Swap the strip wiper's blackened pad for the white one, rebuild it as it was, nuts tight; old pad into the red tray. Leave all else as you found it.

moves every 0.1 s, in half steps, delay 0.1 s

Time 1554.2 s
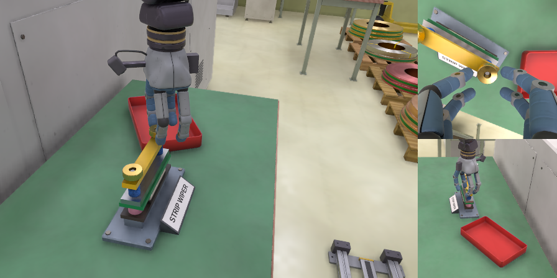C533 R488576377500600500470500595040t518472647i518528647m482528647r482472647e540456323

hold
Rt500502500i500498500m500498500r500502500
Rt500505500i500495500m500495500r500505500
Rt500505500i500495500
Rt500505500i500495500m500495500r500505500
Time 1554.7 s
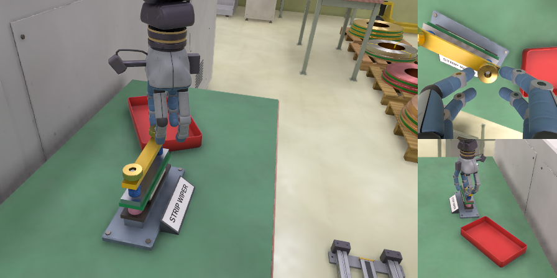C533 R488576377500600500470500595033t518476647i518524647m482524647r482476647e540456324

Rt500505500i500495500m500495500r500505500
Rt500505500i500495500m500495500r500505500
Rt500502499i500496499m500497499r500503499
Rt500505498i500490496m500493497r500508497
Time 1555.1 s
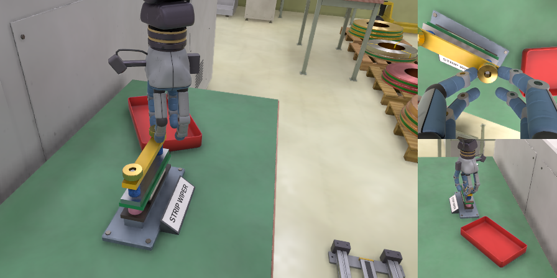C533 R488576377500600500470500595027t518479647i518522647m482519646r482481646e540456324

Rt500509496i500484494m500488495r500513495
Rt500510496i500483493m500487495r500513495
R500500500t500512497i500482494m500490497r500510497
R500500500500492500500t500511497
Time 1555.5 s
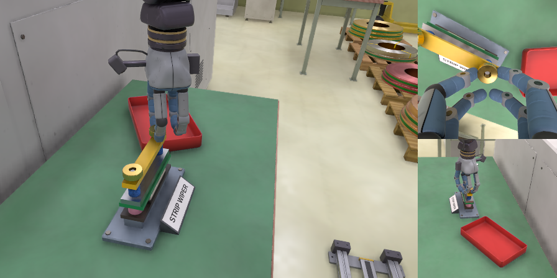C533 R488576377500600500470500595025t518480646i518521646m482507641r482493642e540456324

R498500502500478500500i500482494
R497500506502458500500r500502499
R495500509502438500500t500509497i500484495m500499500r500499500
R491500511500414502500t500508497i500487496m500502501r500498501
